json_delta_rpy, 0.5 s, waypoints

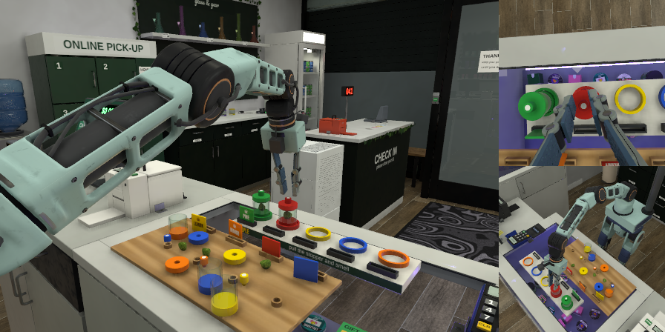R 769 155 135, 28 6 -96, 22 -98 0, 23. Base. Camera 53 -353 420, 72 65 -25, 67 -74 -1

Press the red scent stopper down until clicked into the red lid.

{"arm": {"position": {"x": -3.4, "y": -1.0, "z": -8.9}, "rotation": {"roll": 0.0, "pitch": -0.1, "yaw": 0.0}, "grip": 0.21}}
